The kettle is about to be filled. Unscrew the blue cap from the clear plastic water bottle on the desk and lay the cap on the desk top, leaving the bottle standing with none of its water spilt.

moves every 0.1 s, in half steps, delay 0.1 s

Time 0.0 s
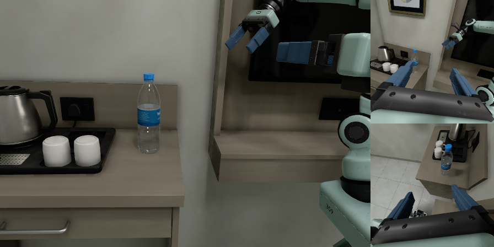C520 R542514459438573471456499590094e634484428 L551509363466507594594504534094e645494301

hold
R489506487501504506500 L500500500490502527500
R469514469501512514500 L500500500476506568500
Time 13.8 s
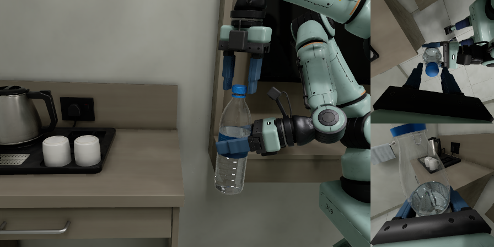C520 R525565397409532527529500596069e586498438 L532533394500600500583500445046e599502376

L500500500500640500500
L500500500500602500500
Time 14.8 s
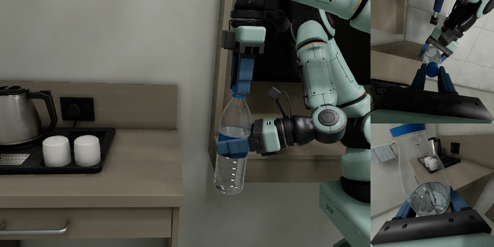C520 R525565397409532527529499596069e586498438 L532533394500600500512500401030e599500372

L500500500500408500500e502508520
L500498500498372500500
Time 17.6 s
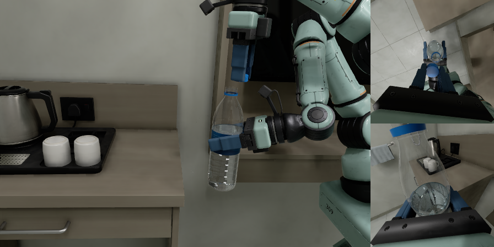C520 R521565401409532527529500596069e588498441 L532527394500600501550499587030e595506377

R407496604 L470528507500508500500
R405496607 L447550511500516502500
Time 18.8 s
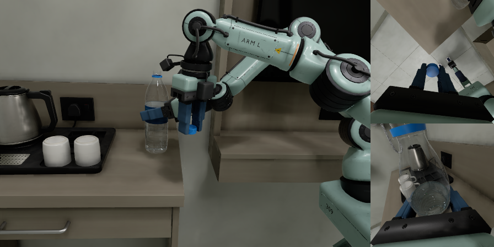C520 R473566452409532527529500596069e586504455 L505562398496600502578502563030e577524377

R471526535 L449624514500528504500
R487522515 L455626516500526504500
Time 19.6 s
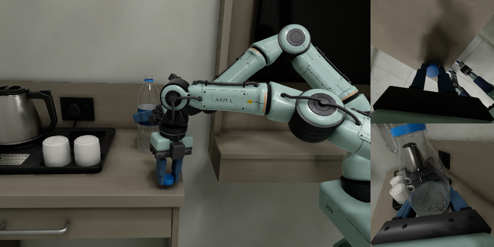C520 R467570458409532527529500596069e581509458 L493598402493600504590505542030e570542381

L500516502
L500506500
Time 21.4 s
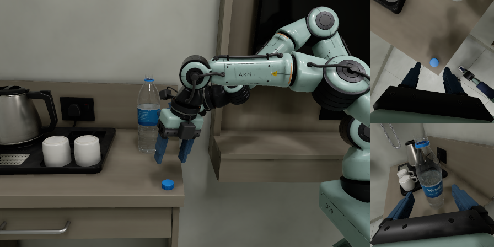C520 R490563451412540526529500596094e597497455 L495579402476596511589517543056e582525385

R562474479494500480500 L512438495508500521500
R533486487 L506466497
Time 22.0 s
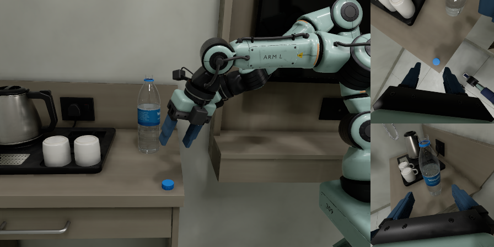C520 R500559448417550525529499596094e610491452 L497569401465592516586526544056e593514386

hold
hold
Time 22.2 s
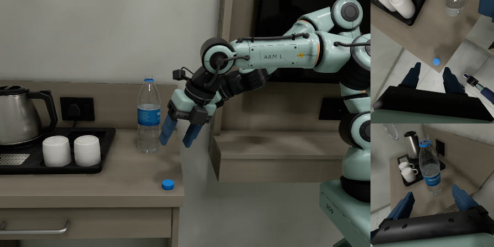C520 R500559448417550525529500596094e610491452 L497569401465592516586526544056e593514386

hold
hold
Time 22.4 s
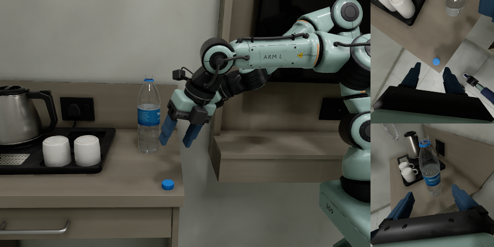C520 R500559448417550525529500596094e610491452 L497569401465592515586526544056e593514386

hold
hold
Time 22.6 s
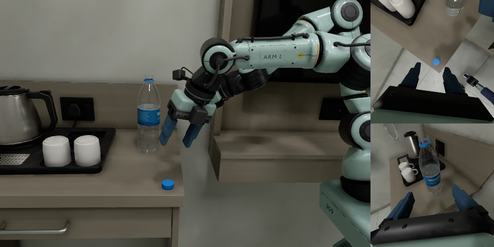C520 R500559448417550525529500596094e610491452 L497569401465592515586526544056e593514386

done
